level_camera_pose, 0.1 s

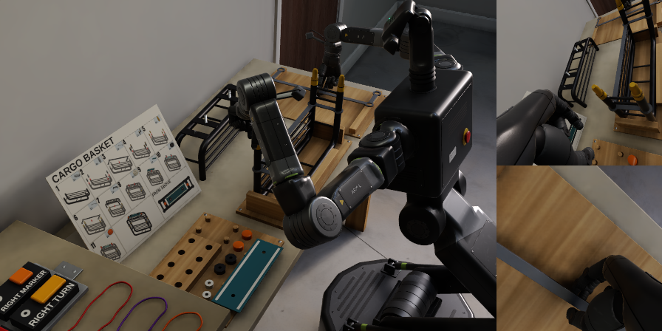R 271 1156 2010, -37 63 -68, 30 77 56, 13, tips 15 33 124, 23 61 126, 6 60 125, -10 40 66, -21 39 59. L 12 851 1239, 0 100 0, 21 0 -98, 16, tips 15 -25 125, 15 -69 126, 7 -44 74, -10 -40 66, -22 -39 60. Base. Camera 1180, 0 60 80, 100 0 0
R568789752463563432530577556013t500500500i500500500m500500500r500500500l500500500 L503713560500600500521500402016t500500500i500500500m500500500r500500500l500500500 B500500500

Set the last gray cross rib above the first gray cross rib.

R568789752463561430528579554012t500502500i500497500m500498500 Lt500499500l501499500
